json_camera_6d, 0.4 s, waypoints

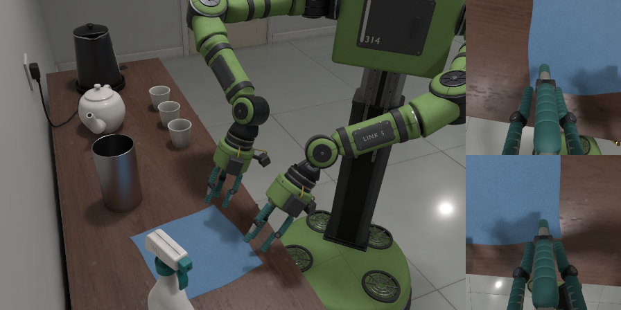R -37 101 999, -33 86 38, -84 -46 30, 36. L 49 177 890, -56 81 18, -76 -59 26, 36. Camera 719, 1 -81 -58
{"right": {"position": [-0.037, 0.101, 0.999], "rotation": [-0.438, 0.220, -0.871, -0.835, -0.458, 0.304], "gripper": 0.036}, "left": {"position": [0.049, 0.177, 0.890], "rotation": [-0.315, -0.010, -0.949, -0.765, -0.589, 0.260], "gripper": 0.036}}

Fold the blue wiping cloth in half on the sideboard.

{"right": {"position": [-0.052, 0.135, 1.019], "rotation": [-0.438, 0.221, -0.871, -0.835, -0.458, 0.304], "gripper": 0.036}, "left": {"position": [0.034, 0.209, 0.912], "rotation": [-0.315, -0.009, -0.949, -0.765, -0.590, 0.259], "gripper": 0.036}}
